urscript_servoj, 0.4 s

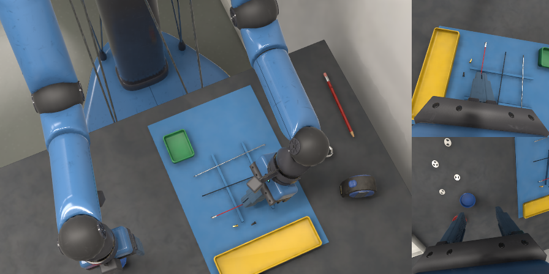R joints 7 24 91 10 -112 2, 572 -240 958, 5 15 -99, 8 98 15, 67. L joints -6 18 82 31 -92 99, 559 52 893, 7 -52 -85, -100 -2 -7, 1. Torso joints 735. Base. Camera 788 -152 2153, -30 13 -95, 39 92 0
servoj([0.1205, 0.4118, 1.5851, 0.1689, -1.9600, 0.0309]) # right
rq_move(73) # right
servoj([-0.1023, 0.3092, 1.4397, 0.5343, -1.5982, 1.7294]) # left
rq_move(253) # left
set_torso([0.735])
set_base([0.000, 0.000, 0.0000])

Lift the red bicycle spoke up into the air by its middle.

servoj([0.1352, 0.2499, 1.6988, 0.6646, -1.8121, 0.4573]) # right
rq_move(201) # right
servoj([-0.0304, 0.2206, 1.6542, 0.7446, -1.6594, 1.6268]) # left
rq_move(255) # left
set_base([0.000, 0.000, 0.0001])
